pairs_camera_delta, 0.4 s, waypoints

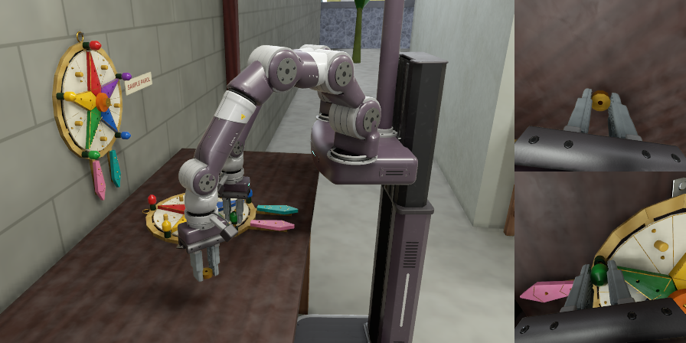R -68 134 1230, 3 92 39, -98 -5 19, 25. L -113 219 928, 2 93 37, -83 22 -51, 27. Base. Camera 642, -2 -93 -37

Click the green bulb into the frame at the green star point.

R: position x=+0 y=+13 z=+5 rotation rx=-1.2 ry=-0.2 rz=+0.5 grip=-6 | L: position x=-1 y=+0 z=-1 grip=-6 | base forward=+0 left=+0 turn_left=+0.0
